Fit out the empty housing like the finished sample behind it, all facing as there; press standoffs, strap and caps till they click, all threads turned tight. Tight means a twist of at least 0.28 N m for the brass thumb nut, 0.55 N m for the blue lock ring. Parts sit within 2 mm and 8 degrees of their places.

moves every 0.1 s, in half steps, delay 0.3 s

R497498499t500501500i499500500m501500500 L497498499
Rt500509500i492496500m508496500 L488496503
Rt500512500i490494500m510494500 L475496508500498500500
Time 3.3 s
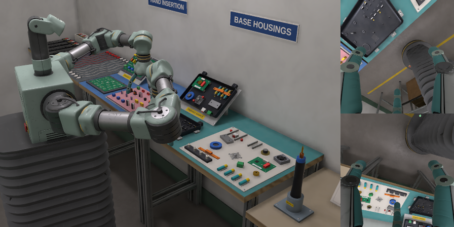C525 R488672570500600500457500590142t500418647i571541647m429541647e491628502 L467670666500600500542500409142t500582647i571459647m429459647e413620710

Rt500511500i491494500m509494500 L453494519500494500500
Rt500508499i491495499m509495499 L430494528500490500500
Rt500506500i491495500m509495500 L409492536500484500500
Rt500505500i491495500m509495500 L395492542500482500500
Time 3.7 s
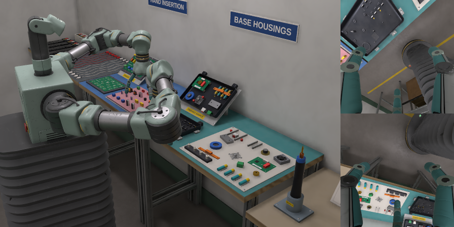C525 R488673570499600500457500590122t500431647i560534647m440534647e491628501 L462670668500600500545500410142t500582647i571459647m429459647e410620712

Rt500506500i490494500m510494500 L387492545500478500500
Rt500507500i490494500m510494500 L383492547500476500500
Rt500508500i490494500m510494500 L382492545500474500500
Rt500508500i490494500m510494500 L384492544500474500500
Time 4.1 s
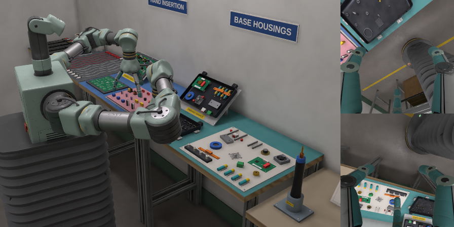C525 R487673570499600500457500590099t500439647i548528647m452528647e491628501 L443669676500600500555500417142t500582647i571459647m429459647e393621721

Rt500508500i490494500m510494500 L385490546498474501500
Rt500508500i490494500m510494500 L385490546499474503500
Rt500508500i489494500m511494500 L385492546499474503500
Rt500511500i489494500m511494500 L384492544501474502500
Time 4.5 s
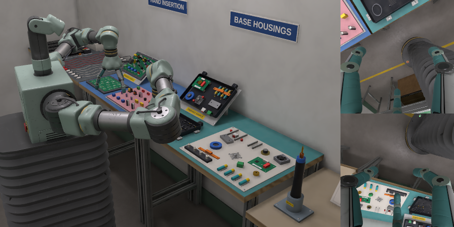C525 R487673570499600500457500590074t500449647i536521647m464521647e491628501 L422668685501600500569499427142t500582647i571459647m429459647e370624727

Rt500512500i489494500m511494500 L384492544500476500500
Rt500512500i489493500m511494500 L386492543501478502500
Rt500512500i493496500m507496500 L394492541501480502500
Rt500513500i495497500m505497500 L405492536501484502500
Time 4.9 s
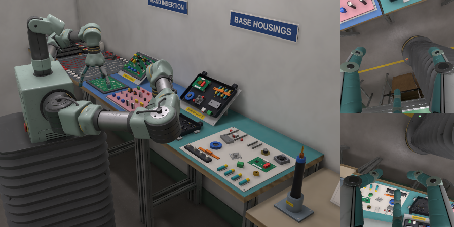C525 R487673570499600500457500590050t500460647i525515647m475515647e491628502 L403667693501600500578499438142t500582647i571459647m429459647e344628726

Rt500513500i496498500m504498500 L424492529500488500500
Rt500503499i494496498m506496498 L447494520501492502500
Rt500512494i481489490m519489490 L468496510
Rt500504499i496498498m504497498 L486496504501498502500
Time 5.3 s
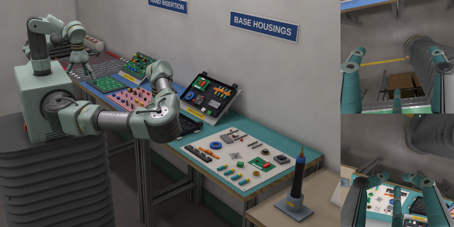C525 R487672570499600500457500590028t500476647i518510647m482511647e491628502 L385666700501600500585499447142t500582647i571459647m429459647e323636720

Rt500512496i489494494m511494494
Rt500497503i509506504m491506504
Rt500497503
L498498497
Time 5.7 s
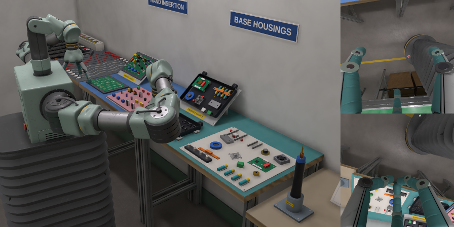C525 R488673570499600500457500590006t500484644i507504643m492504643e491628502 L381666702500600500586500449142t500582647i571459647m429459647e319637718

Rt500499501i504502502m496502502
hold
R498496497
hold
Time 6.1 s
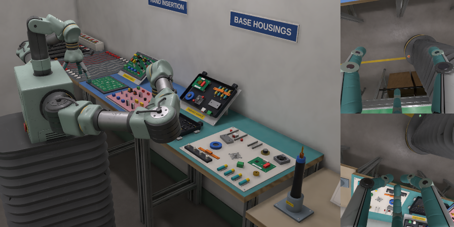C525 R487672570499600500457500590021t500481647i516509646m484509646e491628502 L380666702500600500586500449142t500582647i571459647m429459647e319637718

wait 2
B501500501
B504499508
R499498498 B509498520
B516497534
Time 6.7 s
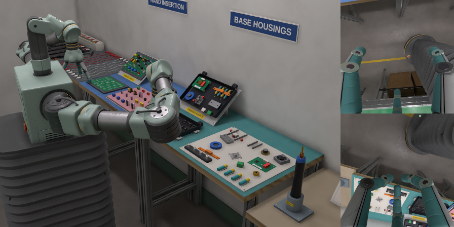C525 R487672570500600500457500590021t500481647i516509647m484509647e491628502 L380666702500600500586500449142t500582647i571459647m429459647e319637718

B522496546
B527495556
B532494565
B535494572
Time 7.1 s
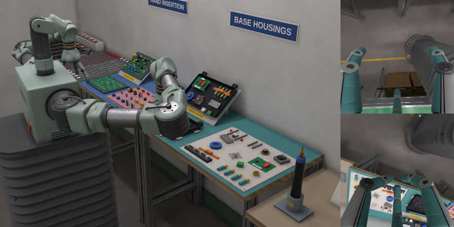C525 R494672582500600500449500586021t500481647i516509647m484509647e504628514 L375665703500600500590500457142t500582647i571459647m429459647e314637714

B537494576
B537495577
B536495576
B535495572
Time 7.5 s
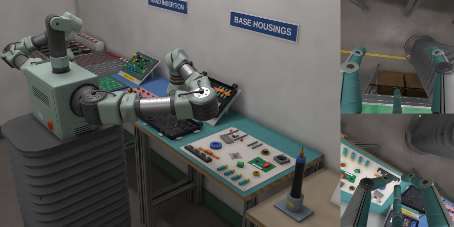C525 R506672611499600500433500574021t500481647i516509647m484509647e529628546 L365665705500600500597500476142t500582647i571459647m429459647e302637703

B532494566
B528495558
B523496548
B517497536
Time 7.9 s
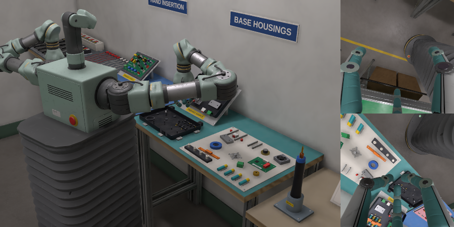C525 R511672643500600499418500558021t500481647i516509647m484509647e548628585 L354666705500600500600500498142t500582647i571459647m429459647e292638689

B510498523
B504499510
R499496494
hold
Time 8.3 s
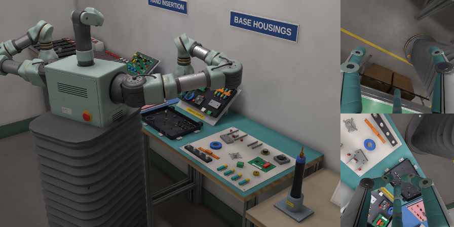C525 R511672661500600499412500548021t500481647i516509647m484509647e554628606 L347666704500600500600500509142t500582647i571459647m429459647e288638681

hold
hold
hold
hold
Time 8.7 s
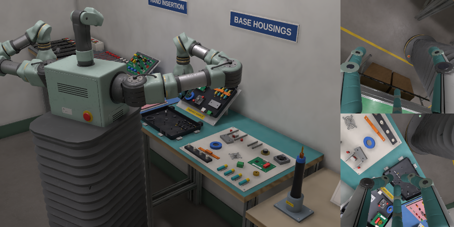C525 R511672660500600500412500548021t500481647i516509647m484509647e554628606 L347665703500600500600500509142t500582647i571459647m429459647e288638681

hold
hold
R507508489500478500500
R515520482500454500500
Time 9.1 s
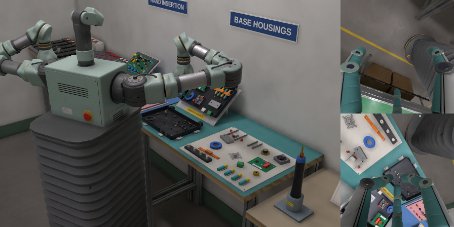C525 R511672660500600499412500548021t500481647i516509647m484509647e554628607 L347666704500600500600500509142t500582647i571459647m429459647e288637681

R521530473500428500500
R522534470500414500500
R524532469500406500500
R522530470502402499500
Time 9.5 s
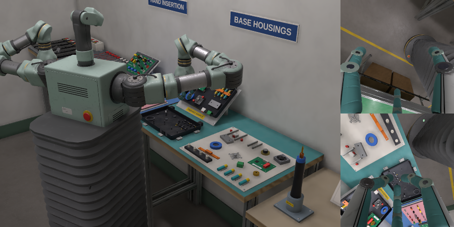C525 R514676657500600499402500518021t500481647i516509647m484509647e555629603 L347666704500600500600500509142t500582647i571459647m429459647e288637681

R520528474502402499500
R518528475500402500500
R520528474500402500500
R521530473500402500500
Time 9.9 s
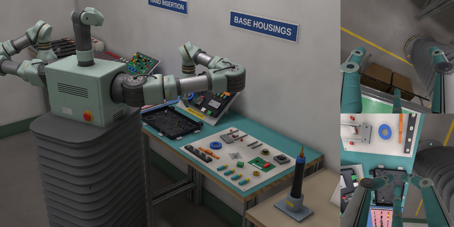C525 R517682653500600500407500464021t500481647i516509647m484509647e556630594 L347666704500600500600500509142t500582647i571459647m429459647e288637681

R522532470502402499500
R522532470500406500500
R520530472500418500500
R516526476500436500500
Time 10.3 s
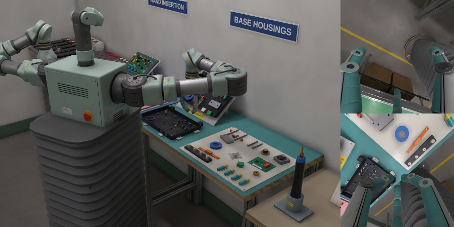C525 R521688648500600500446500416021t500481647i516509647m484509647e557631587 L347666704500600500600500509142t500582647i571459647m429459647e288637681

R511516484502462499500
hold
R501500497500496500500
hold
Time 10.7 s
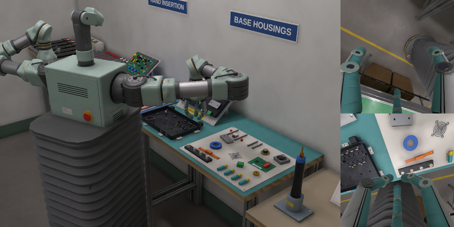C525 R525693644500600500488500401021t500481647i516509647m484509647e556633581 L347666704500600500600500509142t500582647i571459647m429459647e288637681

hold
R498500497
R495506491
R486526485500502500500
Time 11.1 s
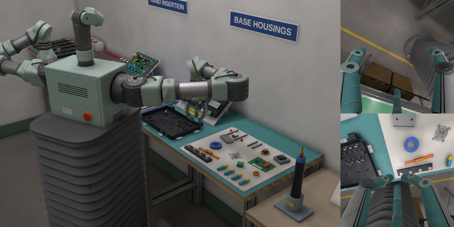C525 R524693644500600500488500401021t500481647i516509647m484509647e556633581 L347666704500600500600500509142t500582647i571459647m429459647e288637681

R480548479
R475568473500504500500e500524496
R473578470
R473576470502504499500
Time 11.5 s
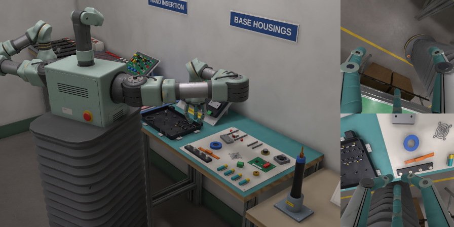C525 R522698642500600500488500401021t500481647i516509647m484509647e556635580 L347666704500600500600500509142t500582647i571459647m429459647e288637681

R475566473502504499500
R483550480
R488534488
R494518494
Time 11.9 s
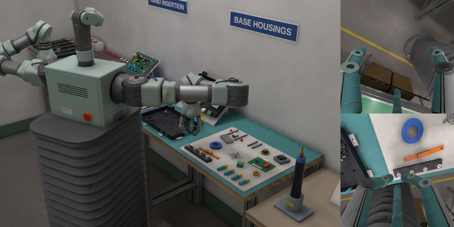C525 R518712637501600500485500401021t500481647i516509647m484509647e556641579 L347666704500600500600500509142t500582647i571459647m429459647e288638681

hold
hold
hold
R501504497499500503500
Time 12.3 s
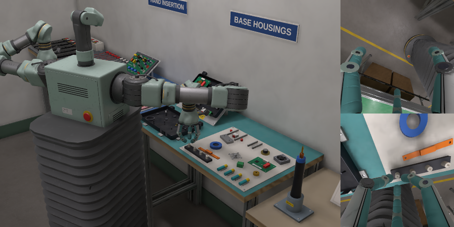C525 R516717635501600500485500401021t500481647i516509647m484509647e556643580 L347666704500600500600500509142t500582647i571459647m429459647e288637681

R502512496
R503520498
R502522499
R499522498
R499518498
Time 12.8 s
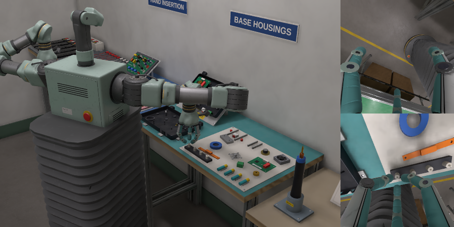C525 R516719635499600500485500401021t500481647i516509647m484509647e556644579 L347666704500600500600500509142t500582647i571459647m429459647e288637681

R499510498
R499504498
hold
hold
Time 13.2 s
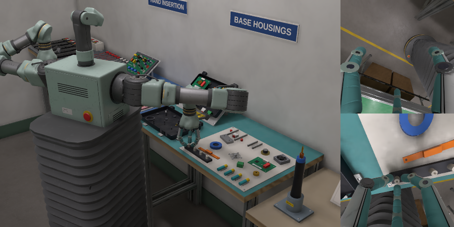C525 R516723635499600500485500401021t500481647i516509647m484509647e556646580 L347666704500600500600500509142t500582647i571459647m429459647e288637681

hold
Rt500505500i496498500m504498500
hold
Rt500505500i496497500m504497500
Rt500505500i495497500m505497500
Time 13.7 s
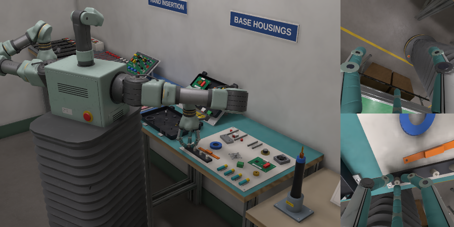C525 R516723635499600500485500401019t500483647i515509647m485509647e556646580 L347666704500600500600500509142t500582647i571459647m429459647e288637681

Rt500505500
Rt500501499i498499499m502499499
Rt500504497i494497496m506497496
Rt500507496i490494494m510494494
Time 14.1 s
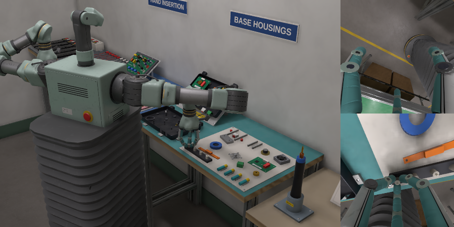C525 R516723635499600500485500401010t500488648i511507648m489507648e556646580 L347666704500600500600500509142t500582647i571459647m429459647e288637681

Rt500509495i489493493m511493493
Ri489494494
R499492498t500508496
R499480498m510494494
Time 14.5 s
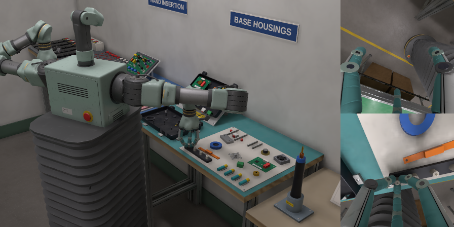C525 R516723635499600500485500401008t500488646i511506646m489506646e556646580 L347666704500600500600500509142t500582647i571459647m429459647e288637681

R498462504
R496446512500502500500
R489444539
R479454573500504500500
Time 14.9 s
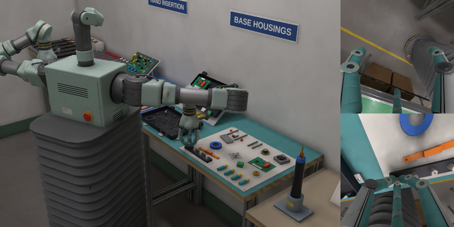C525 R516720636499600500485500401008t500489646i510506646m490506646e556644580 L347666704500600500600500509142t500582647i571459647m429459647e288637681

R470472602500504500500e495490624
R465486617500506500500e488494635
R464494619500506500500
R464498619502506499500
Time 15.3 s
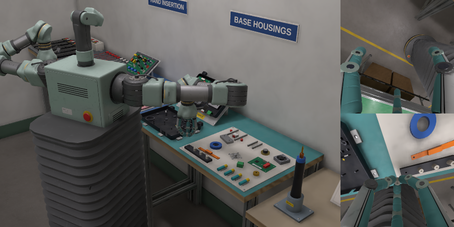C525 R513712647499600500482500402008t500489646i510506646m490506646e556642593 L347665704500600500600500509142t500582647i571459647m429459647e288637681

R464498619502506499500
R464498619502506499500
R464496619500506500500
R466498618502506499500
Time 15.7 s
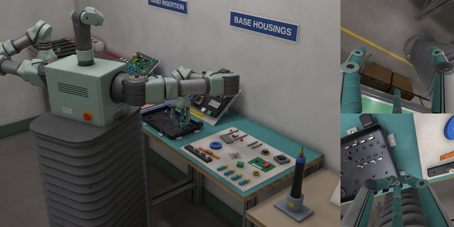C525 R507712670500600500479499402008t500489646i510506646m490506646e552642617 L347666704500600500600500509142t500582647i571459647m429459647e288637681

R466498618502508499500
R466498618503508501500
R464496619503506501500
R464496619502506499500
